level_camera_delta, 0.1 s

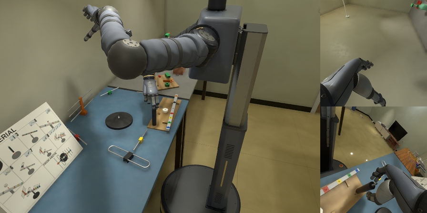R -31 652 1011, 1 100 0, 19 0 -98, 37, tips 15 21 124, 24 72 125, 6 73 125, -10 40 66, -22 39 59. L -299 247 977, -71 61 35, -2 48 -88, 96, tips 15 12 123, 21 -106 124, 4 -106 125, -13 -107 122, -28 -104 102. Camera 792, 0 55 84, 100 0 0

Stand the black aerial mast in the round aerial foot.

R500515500500500500492t500504500i500496500m500497500r500500501l500500500 Li500500500m500500500
